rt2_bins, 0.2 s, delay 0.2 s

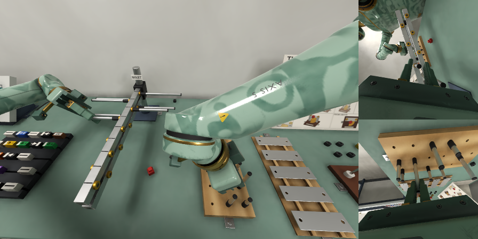R 395 -61 108, 24 -53 -81, 91 42 0, 9. L 430 384 145, -20 -94 -26, 48 13 -87, 28. Base. Head 17 43. Camera 213 25 430, 70 22 -68, 29 -96 0

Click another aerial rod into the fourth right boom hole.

0 128 129 142 134 129 128 254 136 142 136 129 127 126 190 128 128 128 128 128
